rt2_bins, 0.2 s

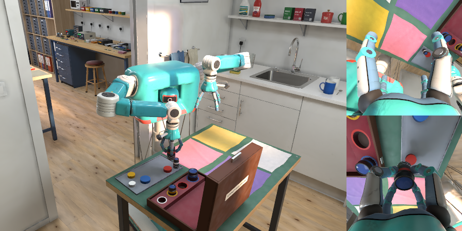R 417 -220 137, -1 0 -100, -84 54 1, 36, tips 0 -25 122, 25 0 123, 0 24 123, -24 0 123. L 390 26 318, 0 0 -100, 100 -9 0, 126, tips 0 73 123, 73 0 123, 0 -73 123, -73 0 123. Base. Camera 1367 -912 847, -74 54 -41, 58 81 2

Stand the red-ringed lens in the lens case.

0 154 122 127 128 128 128 213 128 128 128 128 128 128 128 128 128 128 128 128 128 128 128 128 128 128 0 128 128 128 128 128 128 128 128 128 128 128 128 128 128 128
